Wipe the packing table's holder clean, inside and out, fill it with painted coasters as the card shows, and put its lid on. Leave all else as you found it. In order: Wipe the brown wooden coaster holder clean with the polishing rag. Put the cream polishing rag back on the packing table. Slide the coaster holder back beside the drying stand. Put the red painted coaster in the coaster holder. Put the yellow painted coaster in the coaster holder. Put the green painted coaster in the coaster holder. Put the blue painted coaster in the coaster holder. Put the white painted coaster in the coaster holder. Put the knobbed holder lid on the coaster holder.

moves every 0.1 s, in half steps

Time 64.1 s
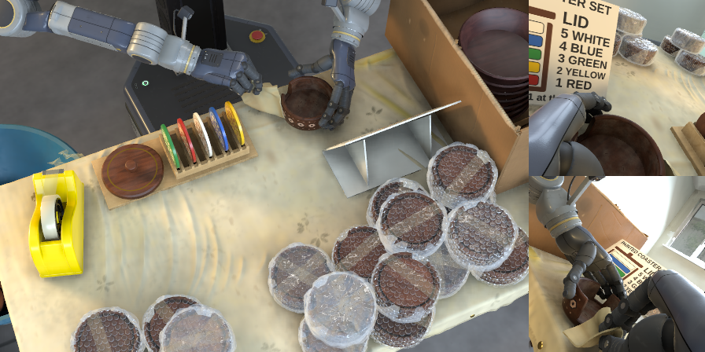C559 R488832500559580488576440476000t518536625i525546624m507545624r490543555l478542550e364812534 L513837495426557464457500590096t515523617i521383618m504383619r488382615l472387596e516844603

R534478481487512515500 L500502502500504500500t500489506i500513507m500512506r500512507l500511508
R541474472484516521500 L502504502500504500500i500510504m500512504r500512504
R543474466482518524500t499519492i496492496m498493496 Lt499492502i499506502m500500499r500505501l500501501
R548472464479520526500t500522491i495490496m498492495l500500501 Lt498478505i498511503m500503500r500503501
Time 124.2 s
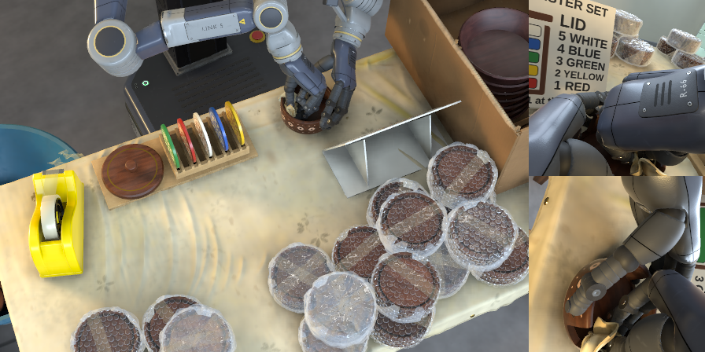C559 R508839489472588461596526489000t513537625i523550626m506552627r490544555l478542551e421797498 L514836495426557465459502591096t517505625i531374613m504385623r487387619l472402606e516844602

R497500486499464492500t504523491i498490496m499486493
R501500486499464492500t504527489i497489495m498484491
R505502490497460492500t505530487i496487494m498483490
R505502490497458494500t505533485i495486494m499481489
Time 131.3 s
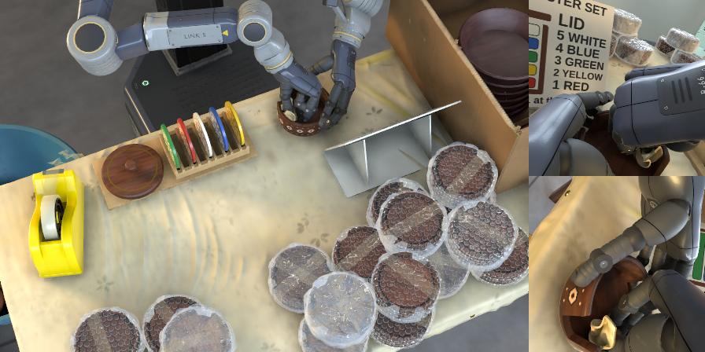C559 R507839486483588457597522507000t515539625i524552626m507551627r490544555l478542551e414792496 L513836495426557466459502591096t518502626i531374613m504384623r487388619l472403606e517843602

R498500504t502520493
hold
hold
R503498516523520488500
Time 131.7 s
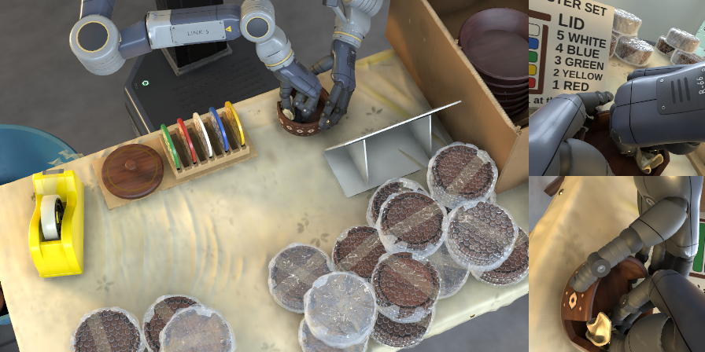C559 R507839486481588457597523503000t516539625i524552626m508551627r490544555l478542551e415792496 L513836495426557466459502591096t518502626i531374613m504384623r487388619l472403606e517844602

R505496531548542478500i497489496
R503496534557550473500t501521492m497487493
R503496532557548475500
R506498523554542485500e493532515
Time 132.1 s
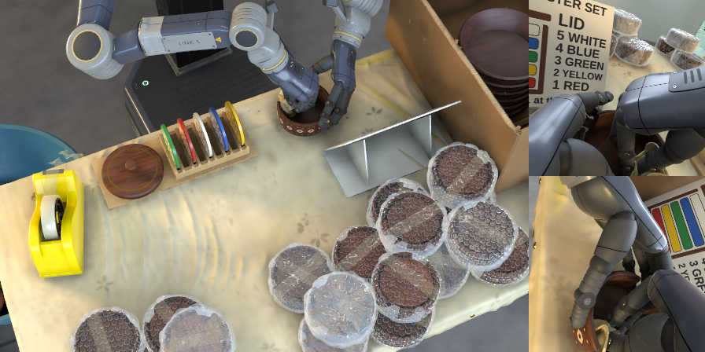C559 R508839495490600500597509476000t515539625i524552626m507551627r490544555l478542551e411802500 L513836495426557466459502591096t518502626i531374613m504384623r487388619l472403606e517844602

R509500511551534495500e507516509
R509500509550528499500e513514507
R507500509550526499500e513516507
R507502509550528499500e511518509
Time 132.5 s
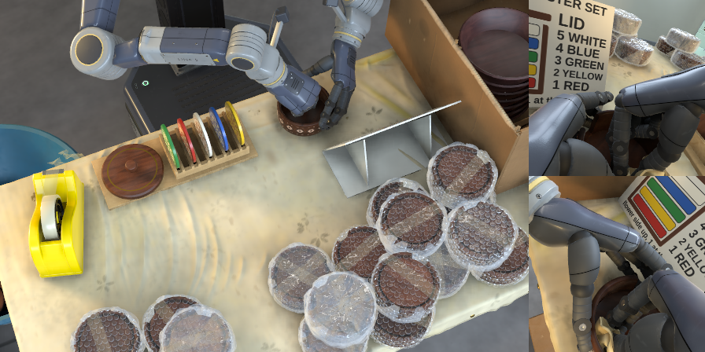C559 R510838498497592539589520459000t515539625i524552626m507551627r490544555l478542551e413805502 L513836495425557466459502591096t518502626i531374613m504384623r487388619l472403606e516843602

R507502511546526500500
R503500516530518501500t503524490i497488495m498486492
R500500520512512501500t503527488i496486494m498484491
R502502518506526505500t504530486i495485493m497482489
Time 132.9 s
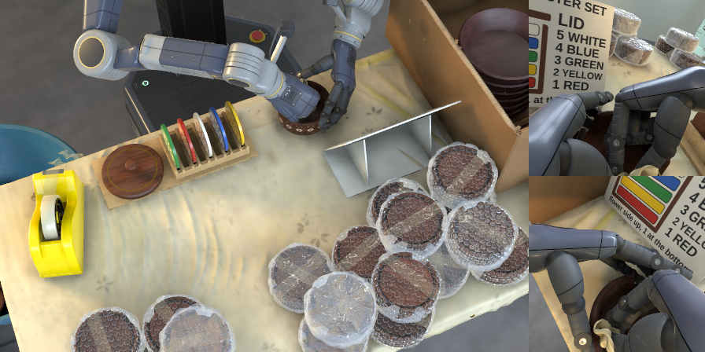C559 R511838500505581559582530452000t515539625i525551626m507551627r490544555l478542551e414808503 L513836495425557466460502592096t517503625i531374613m504386623r487389619l472403606e516843602

R509502515507546509500t504533484i494483492m497481488
R513504511511556513500t505535482i495481491m497479487
R513504509515558513500t506536482i496480491e506502501
R515506507515556513500e512500499
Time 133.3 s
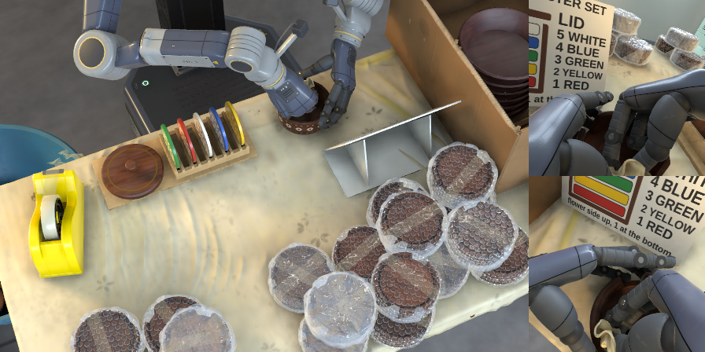C559 R514838500521578559556540427000t514540625i525550626m507552627r490544555l478542550e414809504 L513836495425557466460502592096t516504625i531374613m505386623r487389619l472403606e516843602

R515506507513554513500i493483492e520498498
R516504505507552515500e527492494
R516502505499546516500e535486493
R513502507497528510500i493484492e526490496
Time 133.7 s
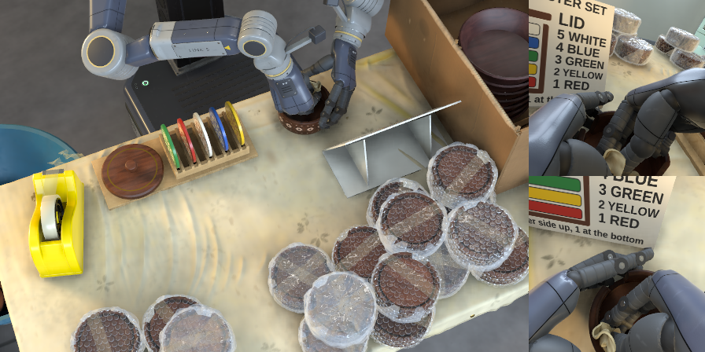C559 R517838499533579552520548415000t514540625i526550625m507552628r490544555l478542551e419807502 L514836495425557466460502592096t515504625i531374613m504386623r487389619l472403606e517843602

hold
Ri493483492
hold
hold
R508500505497516506500
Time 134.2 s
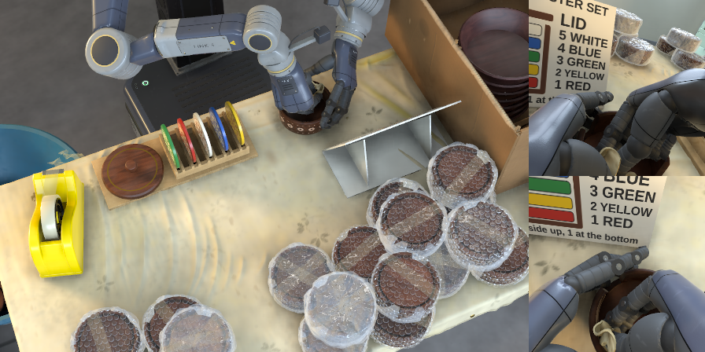C559 R517838499534579550515548414000t514541625i525550626m507552628r490544555l478542551e420806502 L514836495425557466459502591096t515504625i531374613m504386623r487389619l472403606e517843602

R512498503495536514500
R514498499495544516500
R513498495495542514500
R513498493497542512500e546480498
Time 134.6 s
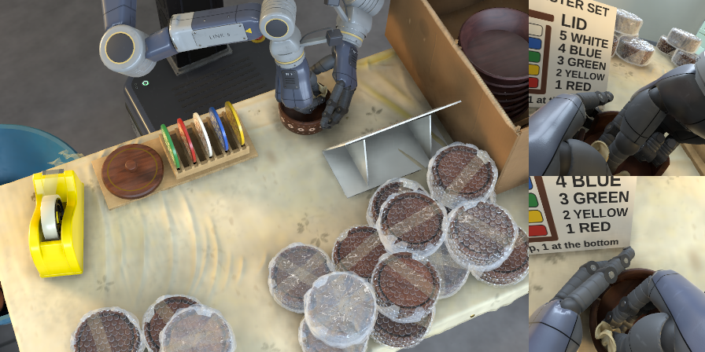C559 R519839497539584538484546413000t514541625i525550626m507552628r490544555l478542551e428804502 L514836495426557466459502591096t515504625i531374613m504386623r487389619l472403606e517843602

R511498491497542512500
R509498489499542512500
R509498489497538510500
R507496487490522503500
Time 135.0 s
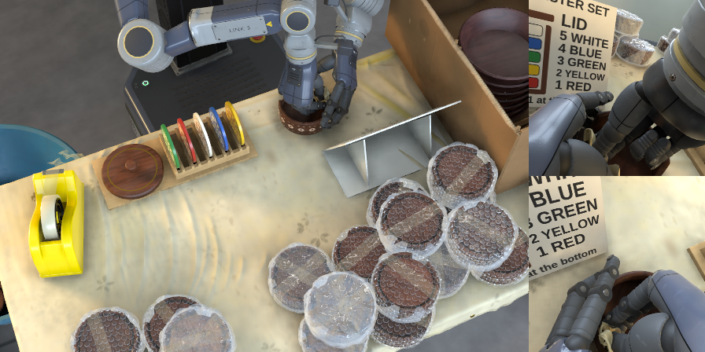C559 R521839495541588525455543422000t513541625i525550626m507553628r490544555l478542551e437801502 L514836495426557465459502591096t516503625i531374613m504386623r487389619l472403606e517843602

R505496486484506499500
R502498496494500499500
R501498510508496501500
R501498516510480497500
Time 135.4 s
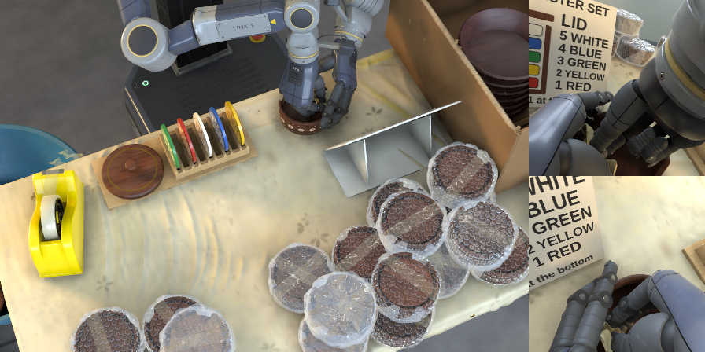C559 R521839494541589522453541422000t513541625i525550626m507553628r490544555l478542551e437800503 L514836495426557465459502591096t516503625i531374613m504386623r487389619l472403606e517843602

R499498516503464492500e469504493
R496498518499454488500e459508492
R494498518499452486500e454514496
R492500517501452484500e452518500
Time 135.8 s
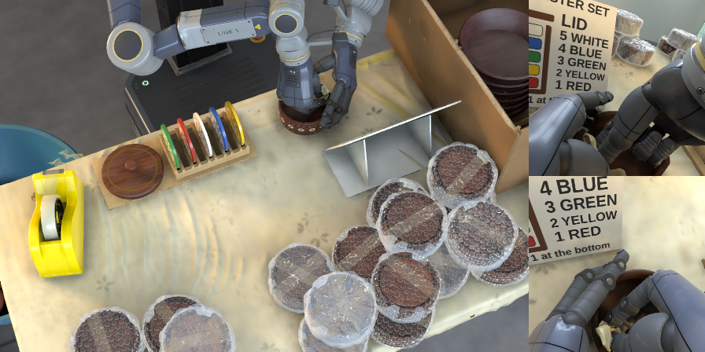C559 R520839497539585536480546413000t514541625i525550626m507553628r490544555l478542551e429803501 L514836495426557465459502591096t516503625i531374613m504386623r487389619l472403606e517844602

R493500515501450484500e454518502
R491500515504450482500e455518504
R491500515506450480500
R489500515506452478500
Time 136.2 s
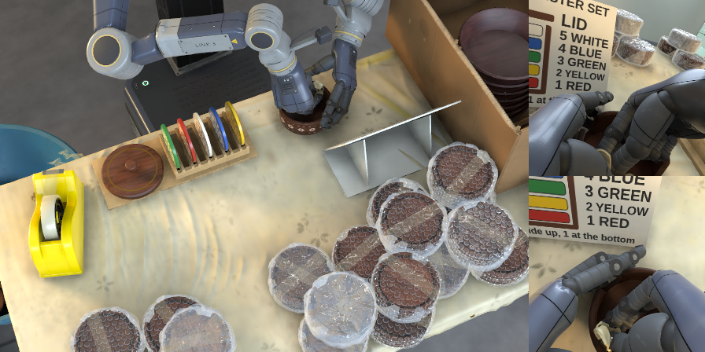C559 R517838499534579551516549414000t514541625i525550626m507553628r490544555l478542551e419806502 L514836495426557465459502591096t516504625i531374613m504386623r487389619l472403606e516843602

R489500515504450478500
R487502515496446482500
R487504515489442485500
R485504513487440487500e484502503
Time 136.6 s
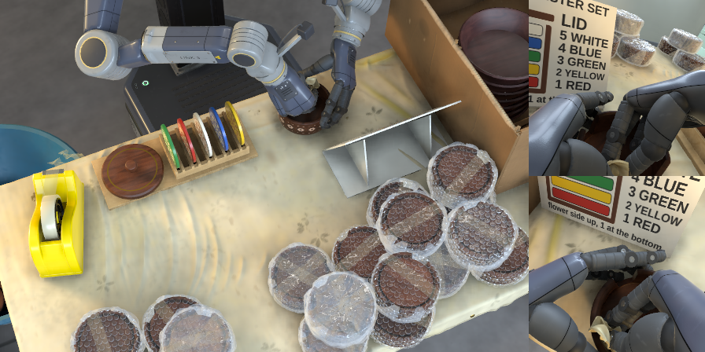C559 R514838500522578559552542425000t514542624i525551626m507553628r490544555l478541550e414809504 L514836495426557465458502591096t518504625i531374613m504386623r487390620l472403606e516844603

R485504511487440487500e488498499
R485504511489442487500e494498499
R485502509491446489500
R489502507493466493500
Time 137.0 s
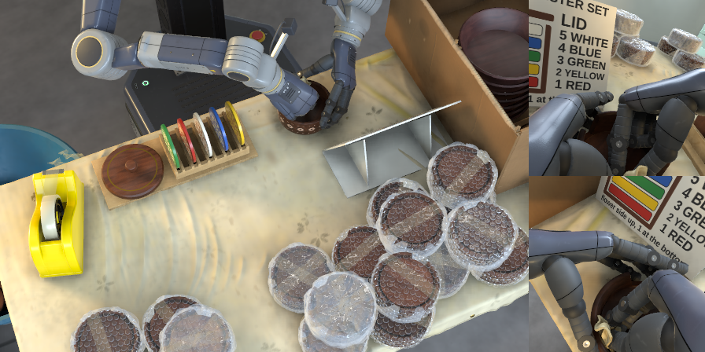C559 R511838500506581558581530449000t514542624i525552626m507553628r490544555l478541551e413808503 L514836495426557465458502591096t518504625i531374613m504386623r487390620l472403606e516843603

R495502510496486498500
hold
hold
hold
R505502509506522505500
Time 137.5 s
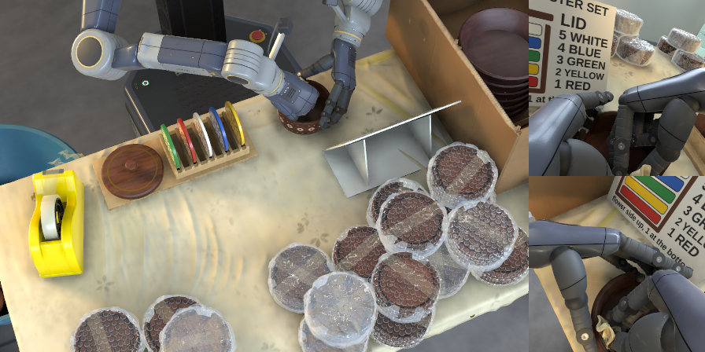C559 R510838500504582557583529453000t514542624i525552626m507553628r490544555l478542551e413808503 L514836495426557465459502591096t518504625i531374613m504386623r487390620l472403606e516843603

R511502509511546509500
R513502509513558511500
R513504507515562513500e504502500
R514506505515562515500e512496497
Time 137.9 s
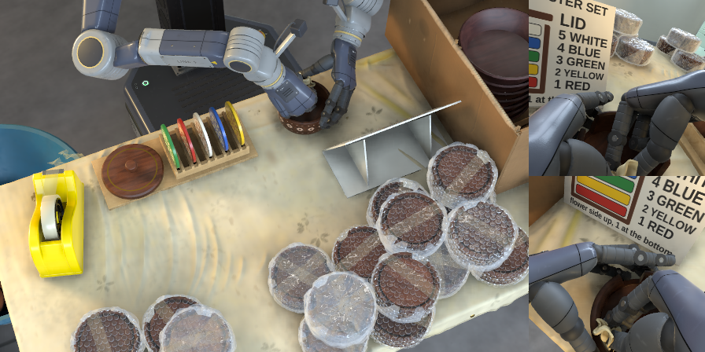C559 R514838501521578560556540428000t514542624i525551626m507553628r490544555l478541550e413809504 L514836495426557466459502591096t516504625i531374613m504386623r487390620l472403606e516843602

R516506503512560517500e524494496
R516504501504558518500e535488493
R516502501496556520500e543482490
R518500500494554520500e549480492
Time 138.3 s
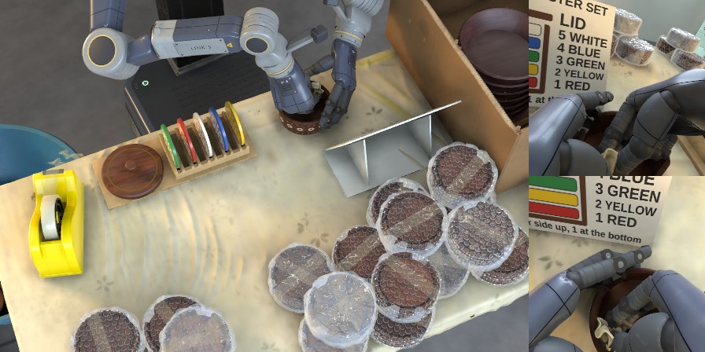C559 R517838499534580550515548414000t514542624i525551626m507553628r490544555l478542551e420806502 L514836495426557466459502591096t516504625i531374613m504386623r487389620l472403606e517843602

R518498496494554518500e555478495
R517498492495552516500e557478497
R513498491495550516500
R511498487497550514500
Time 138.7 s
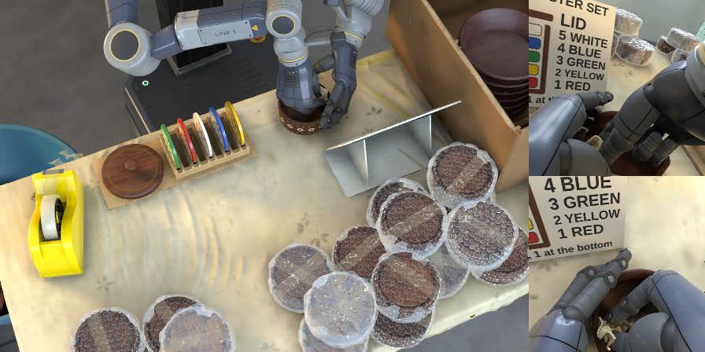C559 R520839497539586533474545415000t514542624i525551626m507553628r490544555l478542551e431802501 L514836495426557466459502591096t516504625i531374613m504386623r487389620l472403606e517844602

R511498485497548512500
R510498483487526505500
R507496485480504498500
R504496496494500497500
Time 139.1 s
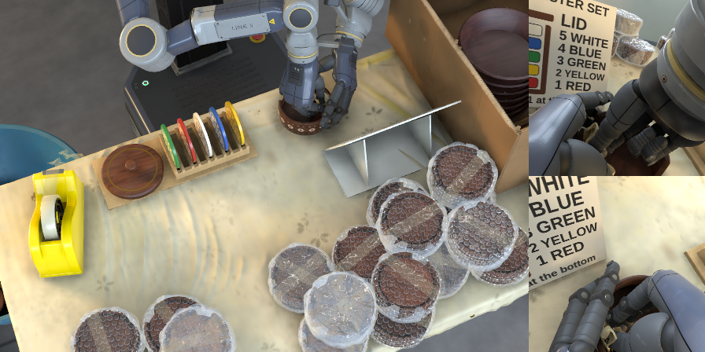C559 R521839493541589519455538419000t514542624i525551626m507553628r490544555l478542551e436800502 L514836495426557466459502591096t516503625i531374613m504386623r487389619l472403606e517844602

R501498512512498501500e506496501
R498500518512480497500e486500497
R496498520503458490500e464508495
R494498520499446486500e450516495
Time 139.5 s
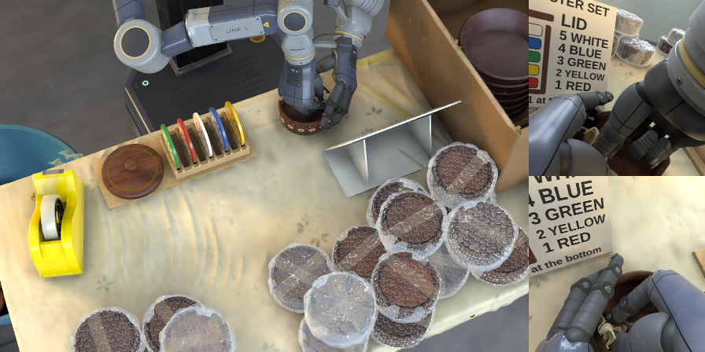C559 R521839496540586530467544417000t514542624i525551626m507553628r490544555l478542551e433801502 L514836495426557465459502591096t516503625i531374613m504386623r487389619l472403606e517843602

R492498519499444484500e448518497
R490500517504444480500e446522501
R488500517506442478500e445522505
R487500515506442476500
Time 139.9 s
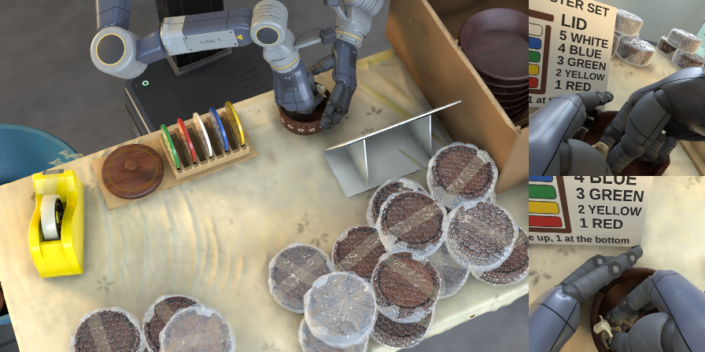C559 R518839499535580548508548413000t514542624i525551626m507553628r490544555l478542551e421805502 L514836495426557465459502591096t516503625i531374613m504386623r487389619l472403606e517843602

R487500515504442476500
R487500515496438480500
R485502515490434481500
R485504513486432483500
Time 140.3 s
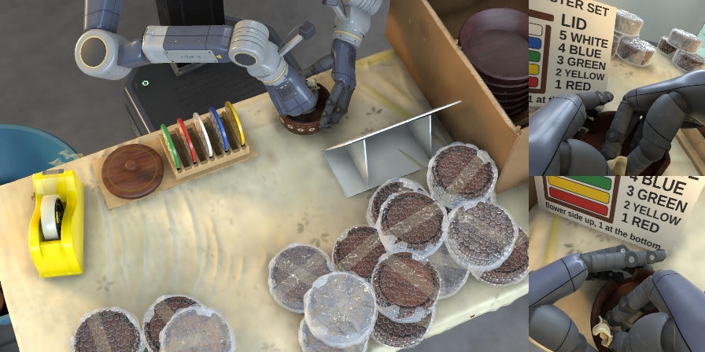C559 R514838500523577559551542425000t514543624i525552626m507553628r490544555l478541550e414809503 L514836495426557465458502591096t517504625i531374613m504386623r487389620l472403606e516843603

R483504510485430485500e488498499
R481502508483436488500
R483500506483448492500
R487500507488468495500t505533482
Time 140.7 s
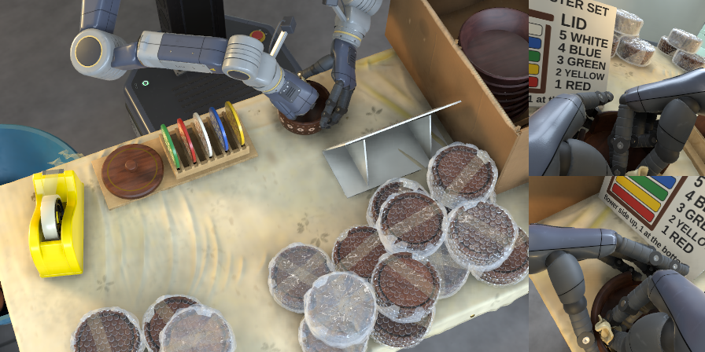C559 R510838500504583555582529450000t514543624i525552626m507553628r490544555l478542551e412807503 L514836495426557465458502591096t517504625i531374613m504386623r487390620l472403606e516843603

hold
hold
hold
R502488498472488493500
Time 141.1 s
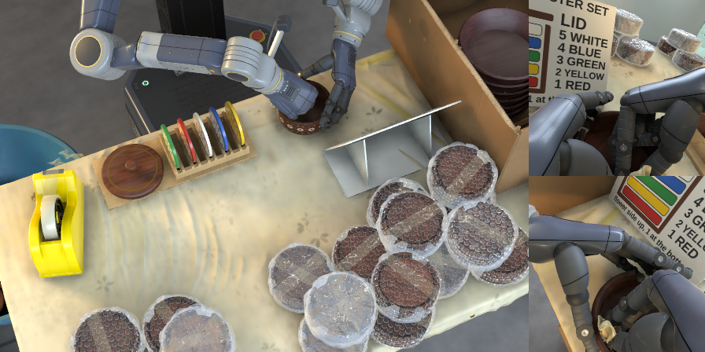C559 R510838500502584554584527454000t514543624i525552626m507553628r490544555l478542551e412807503 L514836495426557465459502591096t517504625i531374613m504386623r487390620l472403606e516843603

R507472487447478485500
R506456478438472480500e481476488
R504450474442466481500
R501446468445460483500
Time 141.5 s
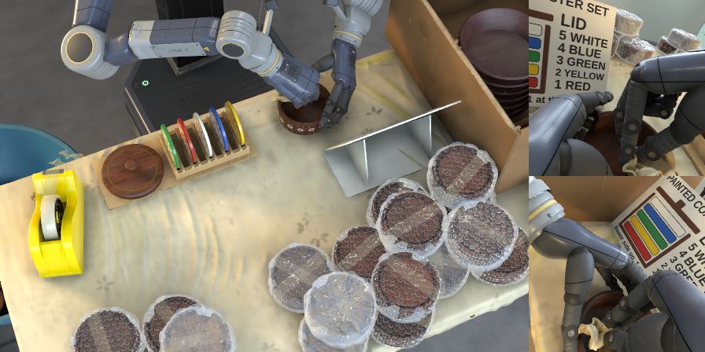C559 R511830495507598517594499466000t514543624i525552626m507553628r490544555l478542551e408803501 L514836495426557465459502591096t518503625i531374613m504386623r487389620l472403606e516844602

R498444462451456483500
R491450447463450483500
R484458430477444486500
R480466416487444489500
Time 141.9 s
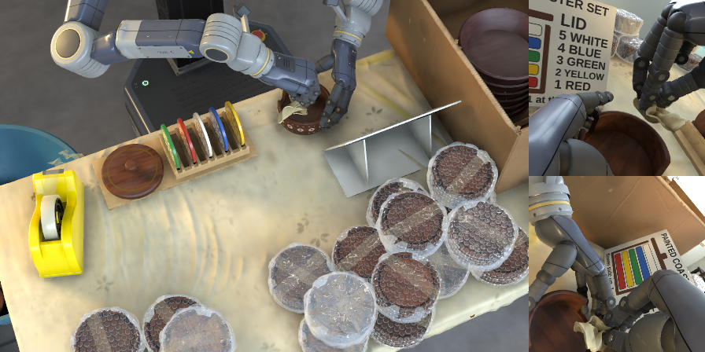C559 R510820482518598494598483505000t514543624i525552626m507553628r490544555l478542551e405800500 L514836495426557465459502591096t518503625i531374613m504386623r487389620l472403606e516844602

R480472414493444489500
R482474418495446491500
R483474426495450491500
R487482449497464494500
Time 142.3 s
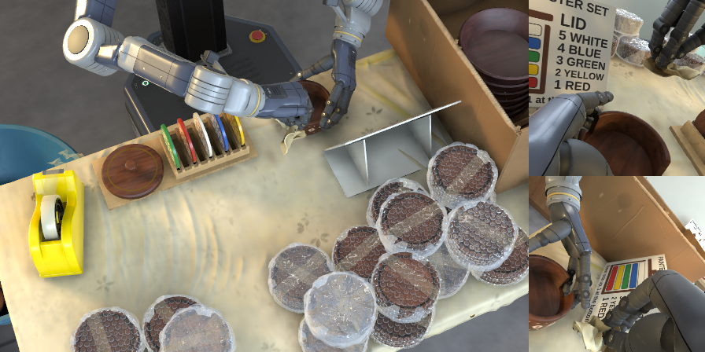C559 R506814464526596498587477543000t514543624i525552626m507553628r490544555l478542551e414793496 L514836495426557465459502591096t518503625i531374613m504386623r487390620l472403606e516844602

R494492479498484498500
hold
R498500500
hold
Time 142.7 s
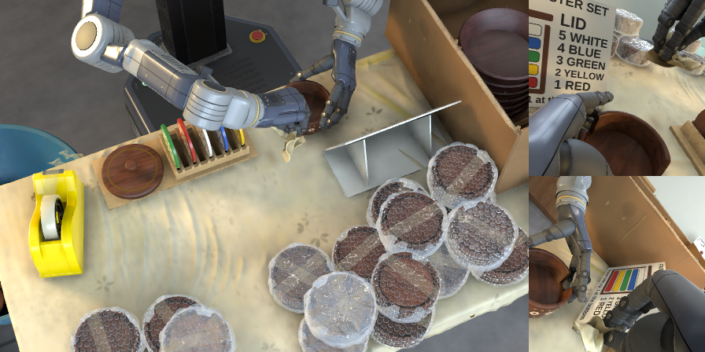C559 R506813461528596500583476550000t514543624i525552626m507553628r490544555l478542551e418790495 L514836495426557465459502591096t518503625i531374613m504386623r487389620l472403606e516844602

hold
hold
hold
hold
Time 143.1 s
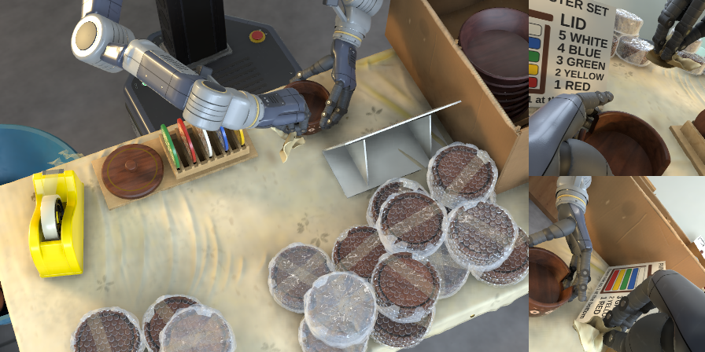C559 R505813461527596500584476549000t514543624i525552626m507553628r490544555l478542551e418790495 L514836495426557465459502591096t518503625i531374613m504386623r487389620l472403606e516844602

hold
hold
hold
hold
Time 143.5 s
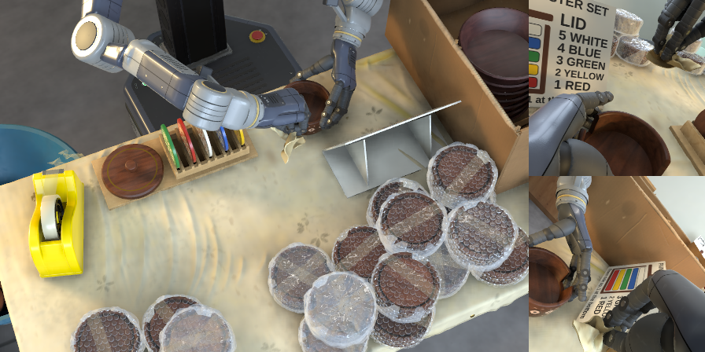C559 R505813461527596500584476549000t514543624i525552626m507553628r490544555l478542551e418790495 L514836495426557465459502591096t518503625i531374613m504386623r487389620l472403606e516844602

hold
hold
hold
hold
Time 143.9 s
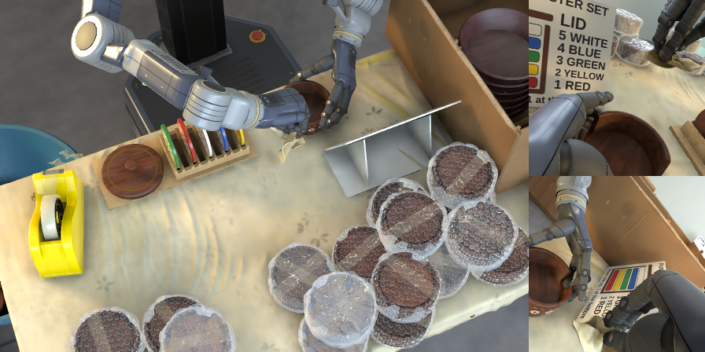C559 R505813461527596500584476549000t514543624i525552626m507553628r490544555l478542551e418790495 L514836495426557465459502591096t518503625i531374613m504386623r487389620l472403606e516844602

hold
hold
hold
hold
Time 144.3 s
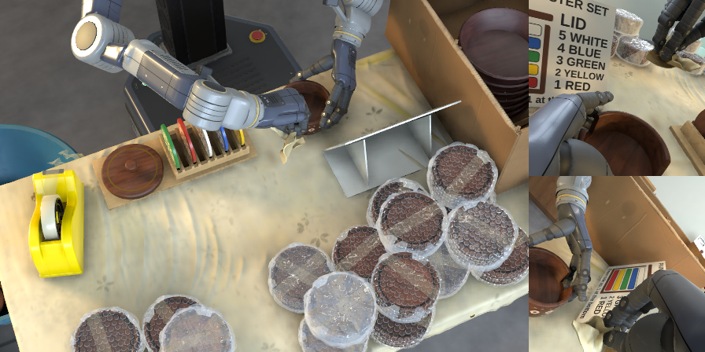C559 R505813461527596500584476549000t514543624i525552626m507553628r490544555l478542551e418790495 L514836495426557465459502591096t518503625i531374613m504386623r487389620l472403606e516844602

hold
hold
hold
hold
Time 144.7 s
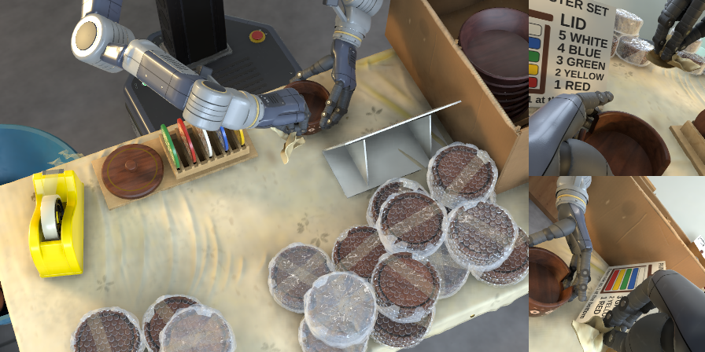C559 R505813461527596500584476549000t514543624i525552626m507552628r490544555l478542551e418790495 L514836495426557465459502591096t518503625i531374613m504386623r487389620l472403606e516844602

hold
hold
hold
hold
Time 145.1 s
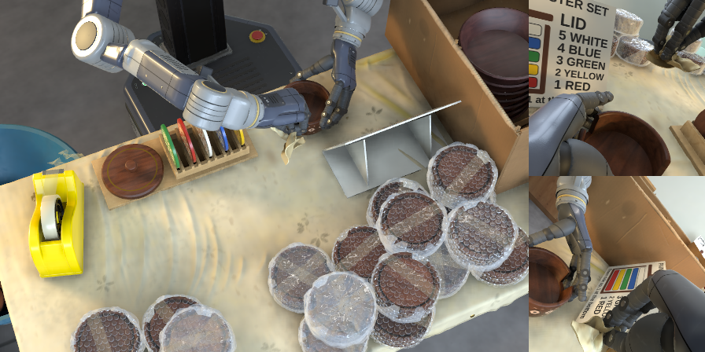C559 R505813461527596500584476549000t514543624i525552626m507553628r490544555l478542551e418790495 L514836495426557465459502591096t518503625i531374613m504386623r487389620l472403606e516844602

hold
hold
hold
hold
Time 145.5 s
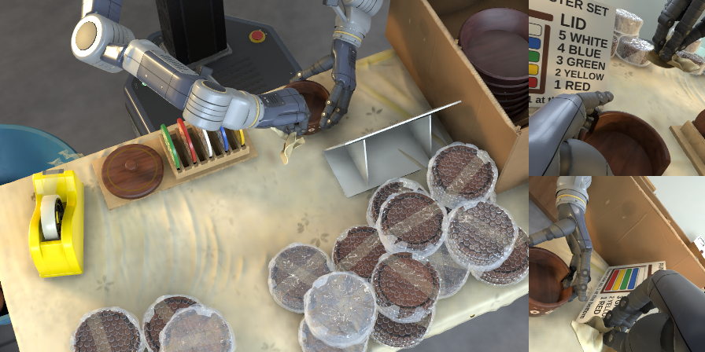C559 R505813461527596500584476549000t514543624i525552626m507553628r490544555l478542551e418790495 L514836495426557465459502591096t518503625i531374613m504386623r487389620l472403606e516844602

hold
hold
hold
hold
hold
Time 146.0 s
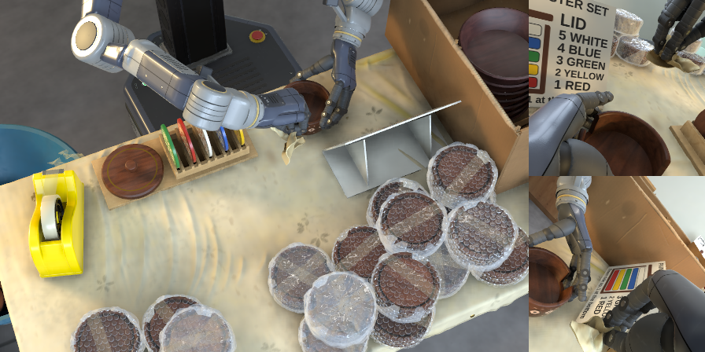C559 R505813461527596500584476549000t514543624i525552626m507552628r490544555l478542551e418790495 L514836495426557465459502591096t518503625i531374613m504386623r487389620l472403606e516844602

hold
hold
hold
hold
